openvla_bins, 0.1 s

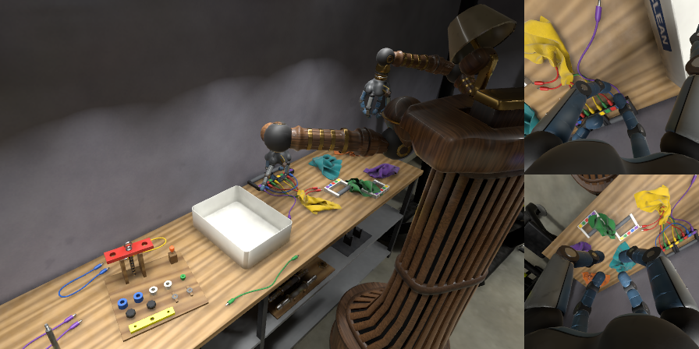R 560 -312 1800, -5 84 54, -79 -37 49, 44, tips 0 -32 178, 31 0 179, 0 31 178, -32 0 179. L 77 20 1842, -2 85 53, -52 45 -73, 163, tips 0 148 155, 15 0 179, 0 -34 132, -17 0 179. Base. Camera 1170, 5 -84 -54

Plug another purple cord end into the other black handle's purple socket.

128 128 128 128 128 128 57 128 128 128 128 128 128 128 128 128 128 128 128 132 130 122 127 153 144 213 128 128 128 128 128 128 128 128 128 128 128 128 128 128 128
